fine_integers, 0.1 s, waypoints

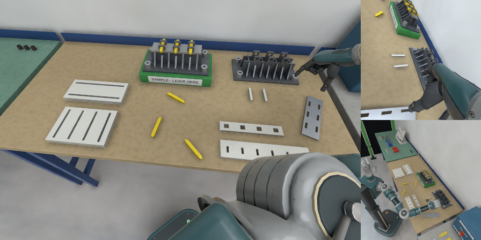R 214 -699 117, 0 -3 -100, 100 4 0, 59, tips 16 -4 125, 15 97 126, 6 44 74, -10 41 66, -21 39 60. Base. Head -35 56. Camera 108 -47 542, 46 -32 -83, -57 -82 0
21437,-69925,11679,21638,22538,-326,5917,1560,-392,12492,1546,9682,12609,597,4369,7404,-993,4068,6593,-2112,3947,5951,0,0,0,-6103,9765

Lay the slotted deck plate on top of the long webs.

19062,-69616,10313,20455,23675,-356,5682,1544,-163,12532,1444,9400,12545,598,4364,7463,-997,4063,6592,-2085,3951,5963,19,-3,2,-5986,9824
